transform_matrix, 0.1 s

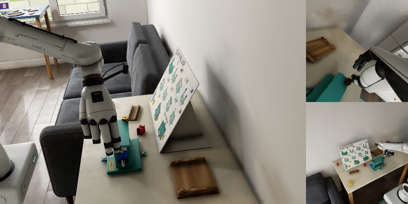R 516 -122 136, 1 -5 -100, 13 -99 5, 25, tips 24 47 176, 34 93 178, 9 93 178, -14 57 94, -30 55 85. Base. Camera 597 -1030 730, 6 89 -45, 99 -11 -8
matrix: 0.991 0.132 0.008 0.516 0.132 -0.990 -0.052 -0.122 0.001 0.053 -0.999 0.136; gripper: 0.025; thumb: 0.024 0.047 0.176; index: 0.034 0.093 0.178; middle: 0.009 0.093 0.178; ring: -0.014 0.057 0.094; little: -0.030 0.055 0.085
base: 0.000 0.000 0.000

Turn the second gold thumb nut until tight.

matrix: 0.991 0.135 0.001 0.514 0.135 -0.990 -0.050 -0.119 -0.006 0.050 -0.999 0.134; gripper: 0.031; thumb: 0.017 0.041 0.176
